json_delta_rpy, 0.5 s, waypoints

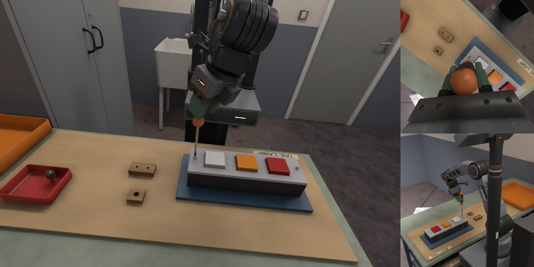R 479 -31 247, -25 -29 -92, -77 64 1, 33. Base. Camera 880 -28 461, -81 0 -58, -7 99 8

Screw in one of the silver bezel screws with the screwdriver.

{"arm": {"position": {"x": -10.6, "y": 3.4, "z": 0.4}, "rotation": {"roll": -0.2, "pitch": 0.3, "yaw": 64.0}, "grip": 0.00}}
